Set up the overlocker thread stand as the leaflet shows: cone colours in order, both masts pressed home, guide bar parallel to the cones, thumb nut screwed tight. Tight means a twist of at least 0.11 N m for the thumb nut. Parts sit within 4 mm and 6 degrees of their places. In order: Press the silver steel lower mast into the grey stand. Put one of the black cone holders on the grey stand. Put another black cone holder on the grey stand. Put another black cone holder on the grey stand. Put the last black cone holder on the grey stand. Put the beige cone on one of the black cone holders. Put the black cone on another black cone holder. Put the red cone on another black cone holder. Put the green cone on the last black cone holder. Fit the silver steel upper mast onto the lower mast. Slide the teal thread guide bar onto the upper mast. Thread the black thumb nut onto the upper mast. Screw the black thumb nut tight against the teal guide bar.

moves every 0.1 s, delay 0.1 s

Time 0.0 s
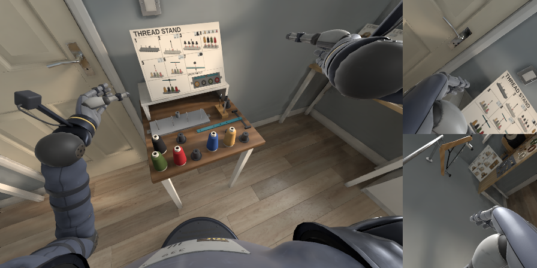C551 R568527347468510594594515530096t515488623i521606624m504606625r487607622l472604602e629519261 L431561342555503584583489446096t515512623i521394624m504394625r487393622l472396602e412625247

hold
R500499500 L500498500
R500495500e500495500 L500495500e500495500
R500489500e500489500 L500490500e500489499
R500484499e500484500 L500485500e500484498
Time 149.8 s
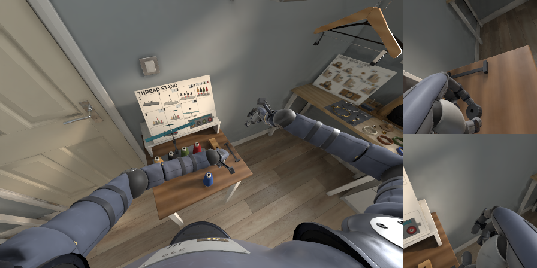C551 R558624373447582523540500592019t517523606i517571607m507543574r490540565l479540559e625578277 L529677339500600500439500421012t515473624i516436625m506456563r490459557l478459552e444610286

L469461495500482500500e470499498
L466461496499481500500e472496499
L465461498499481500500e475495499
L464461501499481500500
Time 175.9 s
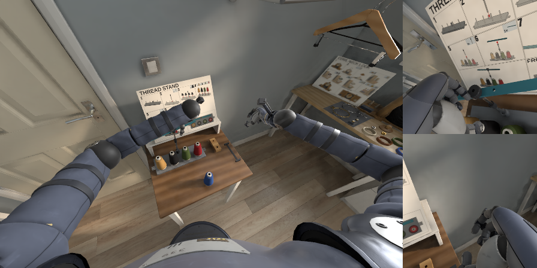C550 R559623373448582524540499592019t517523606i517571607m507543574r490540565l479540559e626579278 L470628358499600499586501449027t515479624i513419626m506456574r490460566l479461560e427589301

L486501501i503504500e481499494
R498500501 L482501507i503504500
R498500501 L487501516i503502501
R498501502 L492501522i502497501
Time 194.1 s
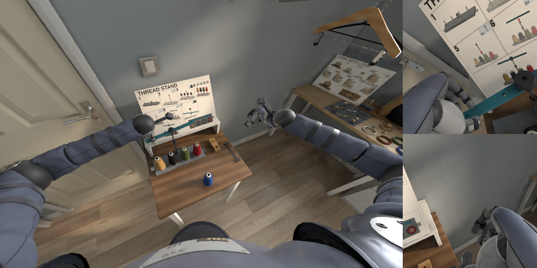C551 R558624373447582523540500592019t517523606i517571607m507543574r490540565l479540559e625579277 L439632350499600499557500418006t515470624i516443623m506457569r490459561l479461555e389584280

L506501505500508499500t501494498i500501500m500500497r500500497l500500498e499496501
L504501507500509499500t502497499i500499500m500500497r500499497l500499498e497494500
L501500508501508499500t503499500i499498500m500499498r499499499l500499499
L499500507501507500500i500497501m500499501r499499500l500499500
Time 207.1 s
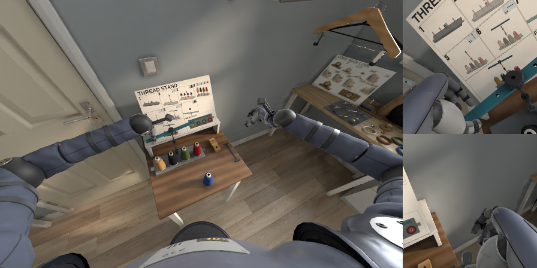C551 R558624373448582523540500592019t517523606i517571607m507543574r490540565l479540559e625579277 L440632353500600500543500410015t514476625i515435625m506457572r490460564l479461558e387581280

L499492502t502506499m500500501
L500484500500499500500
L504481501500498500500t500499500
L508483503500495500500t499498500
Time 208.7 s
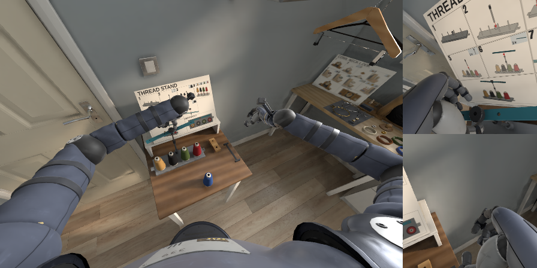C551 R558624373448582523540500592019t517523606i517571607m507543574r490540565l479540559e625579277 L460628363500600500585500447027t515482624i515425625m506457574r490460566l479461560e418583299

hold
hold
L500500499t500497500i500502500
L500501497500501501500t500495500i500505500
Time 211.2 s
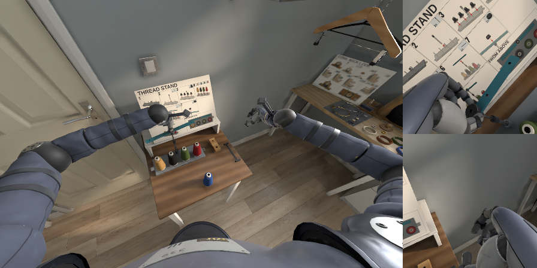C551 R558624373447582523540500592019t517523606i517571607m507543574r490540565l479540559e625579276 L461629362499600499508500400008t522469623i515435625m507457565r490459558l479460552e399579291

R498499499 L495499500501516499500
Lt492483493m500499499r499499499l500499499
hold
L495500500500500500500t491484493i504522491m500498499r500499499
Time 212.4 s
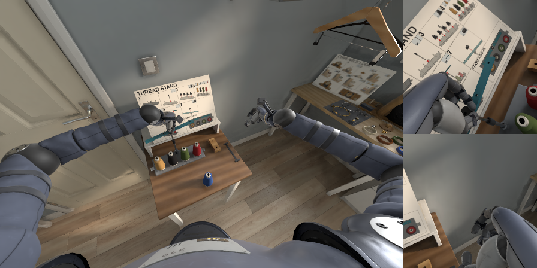C551 R558624373447582523540500592019t517523606i517571607m507543574r490540565l479540559e624579277 L463629362501600501483501401000t514462622i519450621m507455563r490457555l478458551e393577288

Lt501505501i498487505
Lt501508501i498484505
Lt501508501i498483505
Lt501507500i498482504
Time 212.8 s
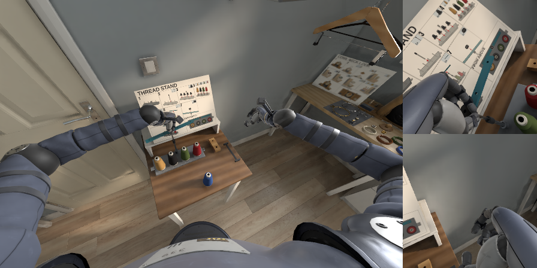C551 R558624373447582523540500592019t517523606i517571607m507543574r490540565l479540559e624579277 L463629361501600501483501401000t515467622i519452619m507454563r490457555l478458551e393577288

Lt500509501i497477505m500501504r500501502l500501501
Lt499509501i496471506m500501506r500502506l501502506
Li495469505m500500506r500502504l500501504
Li495476502m500500506r500503504l500501503
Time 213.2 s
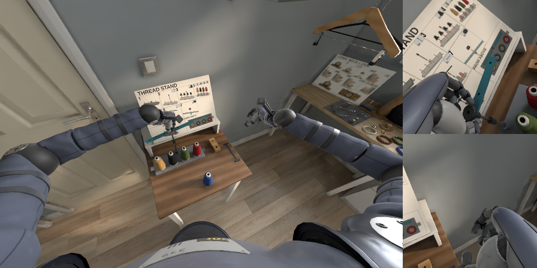C551 R558624373447582523540500592019t517523606i517571607m507543574r490540565l479540559e624579277 L462629362500600501484501401020t515477623i516428625m507456567r490458559l478460554e393577288

Lt500501501i499500500m500501505r500502504l501502503
R502499499 L502499499t500501501i501510500m500501504
hold
Li501506500m500500501r500500502l500500501
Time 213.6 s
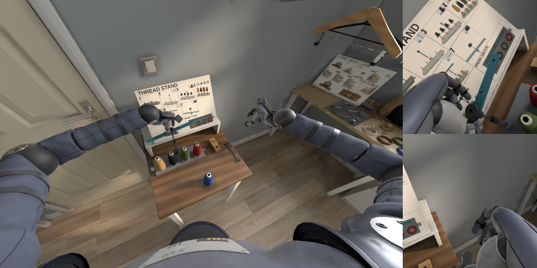C551 R558624373448582523540500592019t517523606i517571607m507543574r490540565l479540559e625579277 L462629362500600501484501401024t515479624i514424625m507456573r490461564l479462558e394577288

hold
Ll500499501
Lr500499501
R499500499 L499499499l500499501
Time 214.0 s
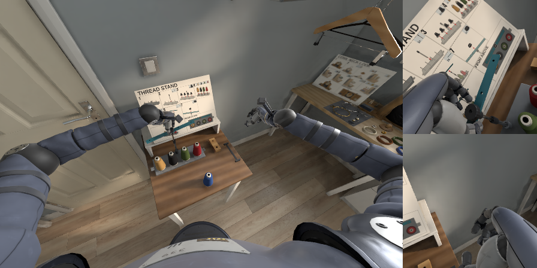C551 R558624373448582523540500592019t517523606i517571607m507543574r490540565l479540559e625579276 L462629362500600501484501401023t515479625i515427625m507456574r490461565l479461559e394577288

L500499499499499500500
hold
hold
hold
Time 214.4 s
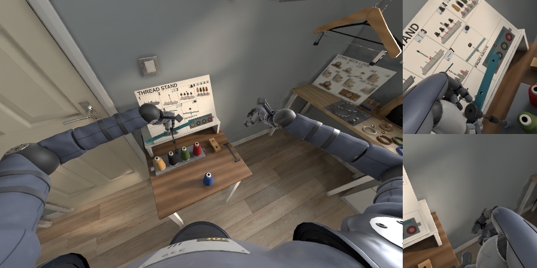C551 R558624373448582523540500592019t517523606i517571607m507543574r490540565l479540559e625579277 L462629362500600500485500401023t515479625i515427625m507456574r490460566l478461559e394577288

hold
L497490499t500502500i500499500
L494482499500499500500
L491484497501495500500t500501500
L490492494500490500500
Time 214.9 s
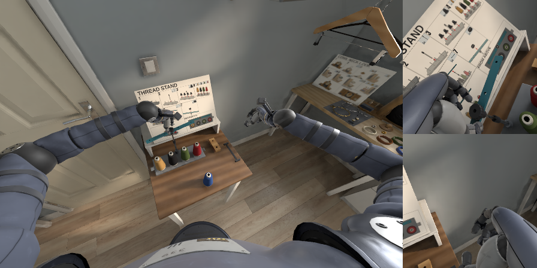C551 R558624373447582523540500592019t517523606i517571607m507543574r490540565l479540559e625579277 L460625362500600500486500401024t515480625i515426626m507456574r490460566l478461559e393575287

L487497492500486500500
L484499491500483501500
L483500491500482501500
L483500490500483500500e495499496
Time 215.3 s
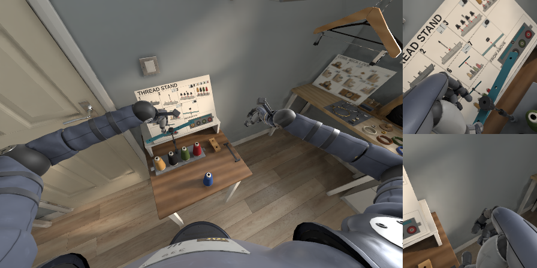C551 R558624373447582523540500592019t517523606i517571607m507543574r490540565l479540559e625579277 L455623359500600500505500400025t515481625i515426626m507456574r490460566l478461559e390576286

L483500490500483500500
L483500490500483500500
L484501490500483500500
L484501491500483500500
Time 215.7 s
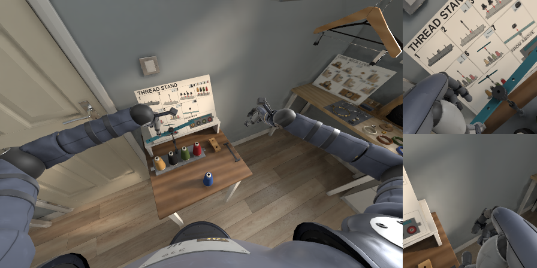C551 R558623373448582523540500592019t517523606i517571607m507543574r490540565l479540559e625579277 L448623355500600501530501405025t515481625i515426626m507456574r490460566l478461559e389576284

L487502493499484501500
L490505494499486501500
L493510495500492500500
L494516497500497500500
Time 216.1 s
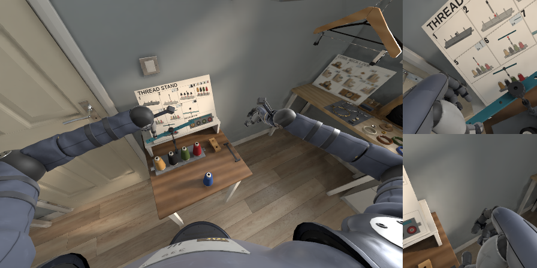C551 R558623373448582523540500592019t517523606i517571607m507543574r490540565l479540559e625579277 L442624351500600500552500414025t515481625i515426626m507456574r490460566l478461559e389577283

L496518498
L498517499
L500511500e500501499
hold
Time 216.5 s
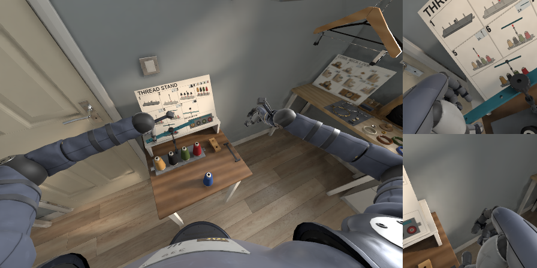C551 R558623373448582523540500592019t517523606i517571607m507543574r490540565l479540559e625579277 L440631350500600500554500416025t515481625i515426626m507456574r490460566l478461559e388580281

hold
R500500500
Lt500495500i500505500
Lt500494500i500506500
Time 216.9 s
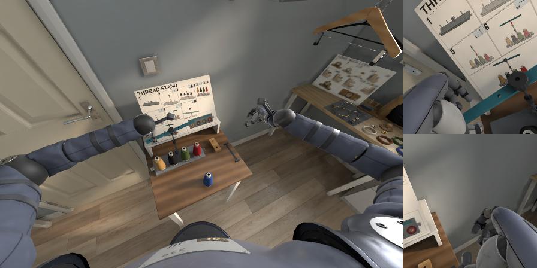C551 R558624373448582523540500592019t517523606i517571607m507543574r490540565l479540559e625579277 L440632350500600500554500416024t515481625i515426626m507456574r490460566l478461559e388580281

Li500506500
Lt500495500i500506500
Lt500497499i500503499
Lt501489497i501511497m500500499r500500498l500500499
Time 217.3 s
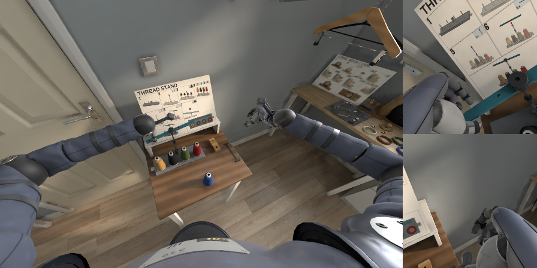C551 R558624373448582523540500592019t517523606i517571607m507543574r490540565l479540559e625579277 L440632350500600500554500416014t515474625i515434626m507456574r490460566l478461559e388580281

Lt500497499i500504499m499500501r499500500l501500500
L500500502500504500500t501489498i502511498m500500499r500500498l501500499
L500500504500507500500t502482494i503516494m500500497r500500497l501500497
L499500506500508499500t502479493i503518493
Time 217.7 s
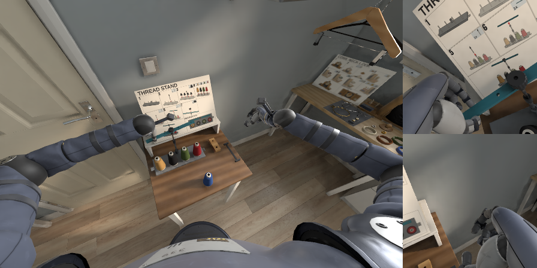C551 R558624373447582523540500592019t517523606i517571607m507543574r490540565l479540559e625579277 L441633351499600500551500414006t515470624i516441624m506456573r490460565l479461559e388580281

L498500507500508499500t502483495i502512496m500500497r500500497
L498500505500505500500t501488497i501507498m500500497r500500497l500500498
L499500504t501491498i500503499m500500497l500500498
Lt500493499i499500500m500500497r500500497l500499498
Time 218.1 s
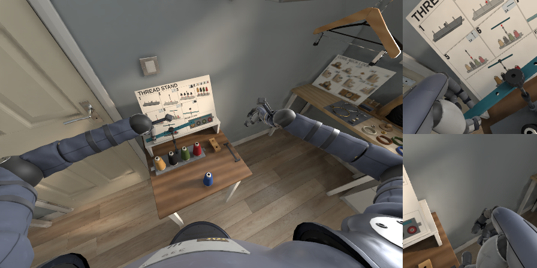C551 R558624373448582523540500592019t517523606i517571607m507543574r490540565l479540559e625579277 L440633352500600500543500410007t515471624i516443624m507456569r490460561l479461555e387579280

Lt500494499i500498501m500500497r500499498l500499498
Lt501496499m500500498r500499499
L499500503t501498500i500500499m500500501r500500501l500501501
L499499503t501499499i500501499l500501501
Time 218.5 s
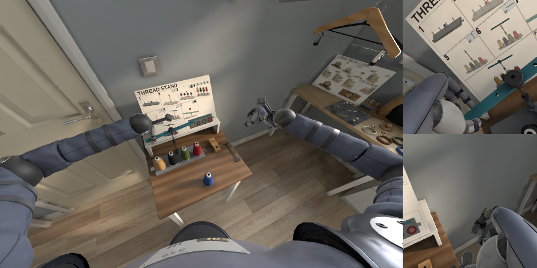C551 R558624373447582523540500592019t517523606i517571607m507543574r490540565l479540559e625579277 L440632353500600500543500410010t514474625i516441625m507456566r490459559l478460553e387579280

L500497503t501500500i500499500
L500493503501499500500t501500499i500496500
L501485503t501501499i500495500
L503479503500499500500t501505499i499487501m500500502r500500502l500500502
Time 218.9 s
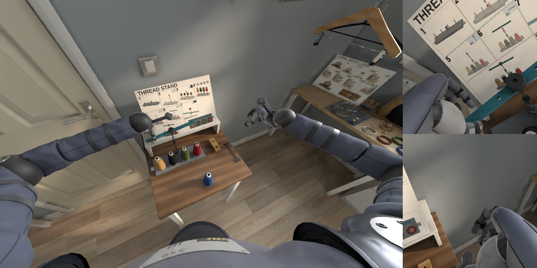C551 R558624373448582523540500592019t517523606i517571607m507543574r490540565l479540559e625579277 L440630353500600500543500410016t515478625i516440624m507456568r490460560l478461554e387579280

L507482503500495500500t500505500i499487502m500500505l500500503
L512489504500491500500i499490501
L517495508500486500500t500501500m499500504r500500502l500500503
L520498510500484500500i500498500r500500502l501500502e529502524
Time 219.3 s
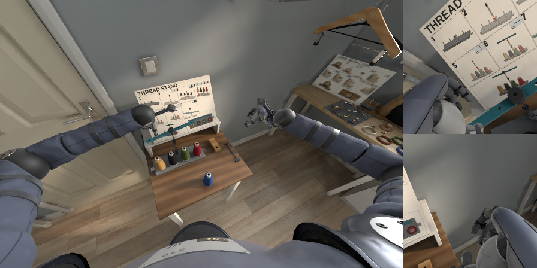C551 R558624373448582523540500592019t517523606i517571607m507543574r490540565l479540559e625579277 L444624355500600501552500414026t515482624i515426625m507456572r490460562l478461557e390578284

L522499511500483500500t500499500r500500502e532502524
L523499511500482500500m500500501r500500502l501500501e535504522
L523499510500482500500r500500502l500500501e537503521
L522501509500483500500
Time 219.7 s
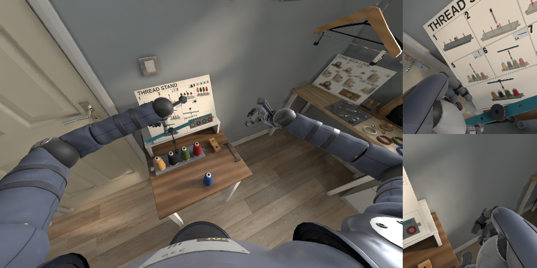C551 R558624373448582523540500592019t517523606i517571607m507543574r490540565l479540559e625579277 L453623360500600500572500431026t515482624i515425625m506456574r490460564l479461559e403579294

L519503508500486500500r500500501
L514506506500489500500
L507511504500494500500
L503514502
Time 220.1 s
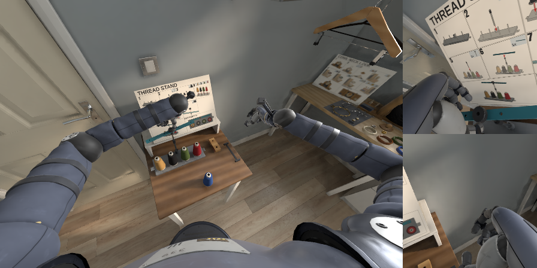C551 R558624373448582523540500592019t517523606i517571607m507543574r490540565l479540559e625579277 L460625363500600500584500446026t515482624i515425625m506456574r490460566l479461559e416580300

L500510500
hold
hold
hold
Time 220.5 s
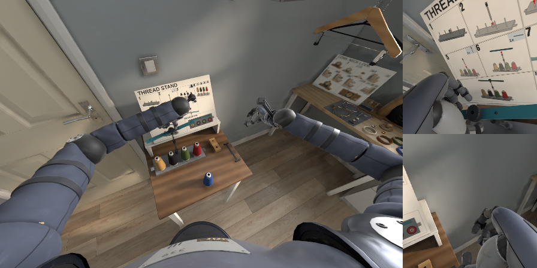C551 R558624373448582523540500592019t517523606i517571607m507543574r490540565l479540559e625579277 L461629363500600500584500446026t515482624i515425625m506456574r490460566l479461559e418582300

hold
L500501499
L500502498500499500500t500493499i500506499m500500499
L500502498t500498500i500502500m500501500
Lt501491499i501509499m500500499r500500499l500500499
Lt500501500i500499500m500500501r500500501l501500500
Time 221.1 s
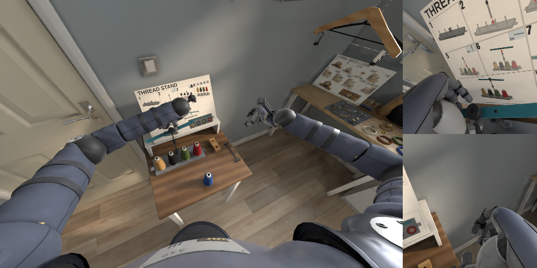C551 R558624373448582523540500592019t517523606i517571607m507543574r490540565l479540559e625579277 L461629363500600500585500447021t515478624i515428625m506457574r490460566l479461559e418583300

hold
Lt499499501i499501501l500500501
Li499503501
Lt500496500
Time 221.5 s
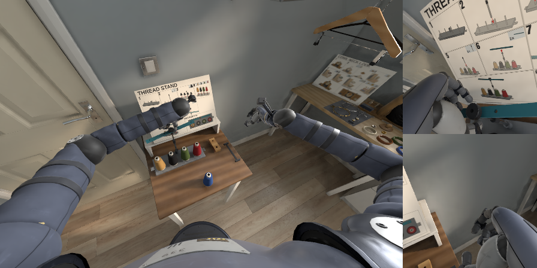C551 R558624373448582523540500592019t517523606i517571607m507543574r490540565l479540559e625579277 L461629362500600500585500447020t515478624i516428625m506457574r490460566l479461559e418583299

Lt500495500i500506500
Lt500495500i500507500
Lt500501500i500507500
Lt501494498i501507498m500500499r500500499l500500499
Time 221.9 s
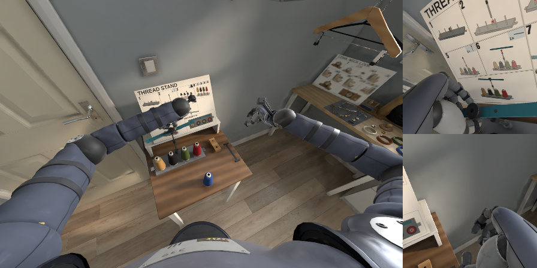C551 R558624373448582523540500592019t517523606i517571607m507543574r490540565l479540559e625579277 L461629362500600500585500447014t515473625i515433626m506457574r490460567l478461560e418583300

Lt502484495i503515494m500500497r500500497l500500497
Lt502474491i504523490l501500497
Lt502473491i504524490m500500497r500500497
L501499499500502500500t502474491i504524491m500500497r500500497l501499498
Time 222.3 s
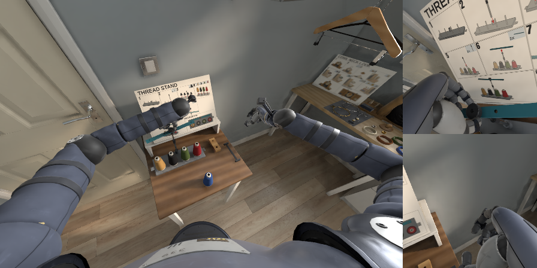C551 R558624373448582523540500592019t517523606i517571607m507543574r490540565l479540559e625579277 L461629362500600500585500447012t516472624i515436625m506456572r491460564l479461557e418583299

L501499499500511500500m500500497l501500498
L500499500500522500500m500500497r500500497l500500498
L499499500500532500500t501478493i503522492m500500497r500500497l500500498e472492491
L500499500500540500500t500476492i503525491m500500497l500500498
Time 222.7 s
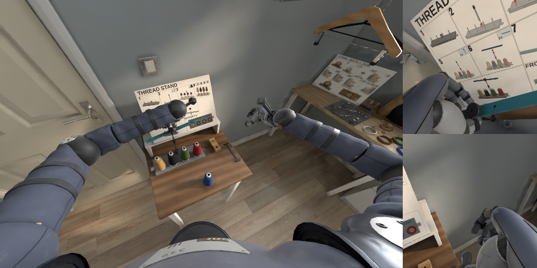C551 R558624373447582523540500592019t517523606i517571607m507543574r490540565l479540559e625579277 L461629362500600500571500430011t517472624i516435625m506456568r491460561l479460555e414582298

L500499500500543500500m500500497r499499497l500499498
L500499500500544499500t496477492m500500497l500499498e466490483
L500500500500544499500t493477492i505525490
L499500499500541500500
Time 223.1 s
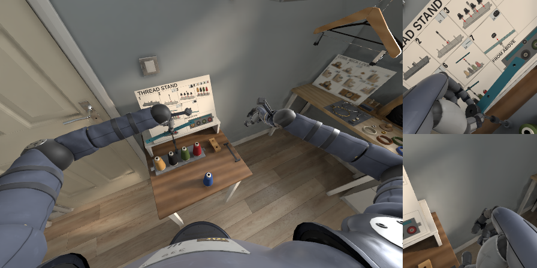C551 R558624373447582523540500592019t517523606i517571607m507543574r490540565l479540559e625579277 L461629363500600500516500401008t522469624i515436625m506456564r490459557l479459552e400578292

L498499499500525500500t491479492m500499499r500499499l500499499
L495499499500509499500t493479492i502522491
L493499501
Lt500482493r500498499
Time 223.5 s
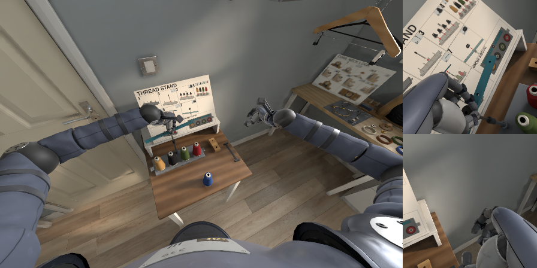C551 R558624373447582523540500592019t517523606i517571607m507543574r490540565l479540559e624579277 L462630362500600500484500401000t518461622i522453620m506455563r490459556l478458551e393576288

Lt500483493i497506498
L499501501500500500500t500482493
Lt500481492i498508496
Lt502482492i502510495
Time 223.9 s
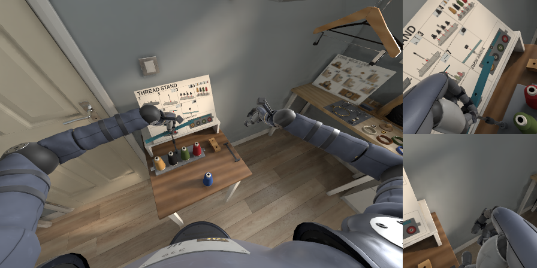C551 R558624373447582523540500592019t517523606i517571607m507543574r490540565l479540559e624579277 L463630361501600500483500401000t515460622i518454620m506455563r490457556l478458551e393577288

Lt503481492i502511495
hold
Lt502488495i501504498m500500501r500500501l500500501
Lt501504500i498487503m500500502r500503503l500500503
Lt500519502i497473505m500501509r500502506l500501505
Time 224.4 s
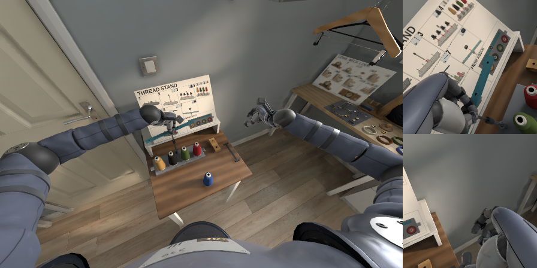C551 R558624373447582523540500592019t517523606i517571607m507543574r490540565l479540559e624579277 L463630361501600500483500401000t515461623i518454621m506455563r490457556l478458551e393577288

Lt500520502i497470505m500502509r500502508l501502507
Li496467505m500500504l501502505
R500501501 Li496467504m500500502r500500504
Lt500502500i495466503m500500502r500500502
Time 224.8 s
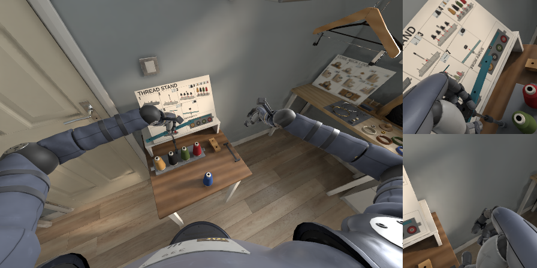C551 R558623373447582523540500592019t517523606i517571607m507543574r490540565l479540559e624579278 L464629361501600500482500402015t514480625i518443622m506457572r490460564l479460558e393577289

Lt501500500i499492500m500500503l500500501
Li501507500
Li501512500
L501499499i501509500
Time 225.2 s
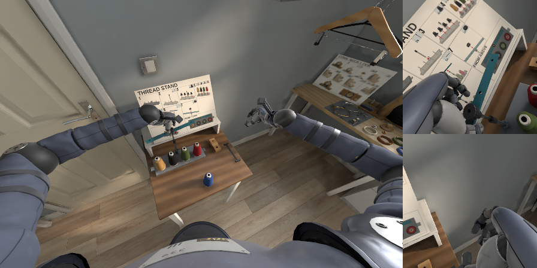C551 R558624373448582523540500592019t517523606i517571607m507543574r490540565l479540559e625579276 L462630361501600500484500401031t515482625i514416626m506457574r490460566l479461559e394576287

Lt500499500
Li500502500
hold
Li500501500
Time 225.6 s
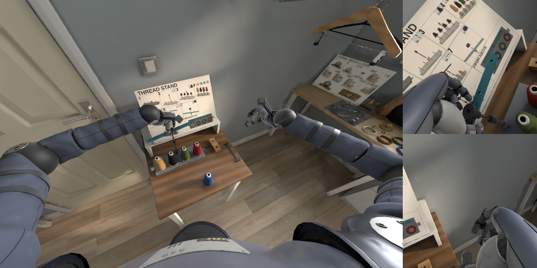C551 R558624373448582523540500592019t517523606i517571607m507543574r490540565l479540559e625579276 L462630362501600500484500401026t515481625i515425626m506456574r490460566l479461560e394577288

R499499500 L499499499
L499500499
hold
hold
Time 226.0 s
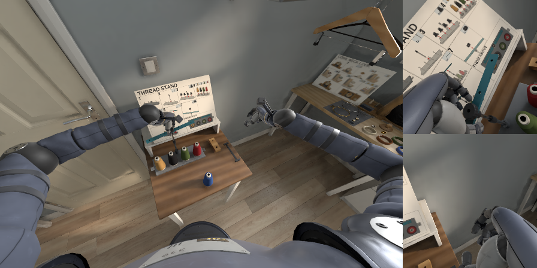C551 R558624373447582523540500592019t517523606i517571607m507543574r490540565l479540559e625579277 L462630362501600500484500401025t515481625i515425626m506456574r490460566l479461560e393577288

hold
Ri500500502
Rt500496507i498506509
Rt501485515i497518516
Rt499474517i498528514
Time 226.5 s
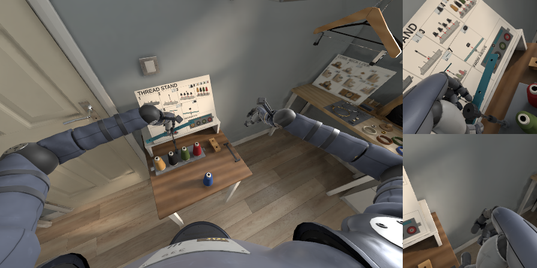C551 R558624373448582523540500592024t517521610i516575614m507543574r490540565l479540559e625579277 L462630362501600500484500401025t515481625i515425626m506456574r490460566l479461560e394577288

Rt499472510i500523507
Rt499480502
Rt498491499i501506499
Rt498496499
hold
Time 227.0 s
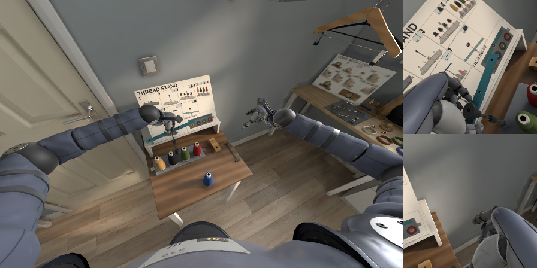C551 R558624373448582523540500592070t516489624i515604624m507543574r490540565l479540559e625579277 L462630362501600500484500401025t515481625i515425626m506456574r490460566l479461560e394577288

R499500500t500505501i500498501 Lt500498500i500502500
R491499501500496501500t500511501i500489502 L496498502500499500500
R480499503500491502500t500512501i500489502 L491496505500498501500
R468498506500487502500t500512500i500487500 L491496505501498501500
R459497508500484503500t500511500i500489500
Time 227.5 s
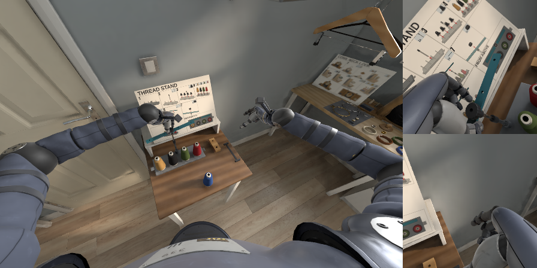C551 R554624374445581520535501594056t515499625i515596626m507543574r490540565l479540559e623580279 L460629363500600500486500401023t515479625i515427626m506456574r490460566l479461560e393576288

R456498509500482503500t500511500i500490500
R455498508500481503500t500513500i500488500
R455497508500481503500t500511500i500489500 L501500500
R455497508500482504500t500509500i500489500
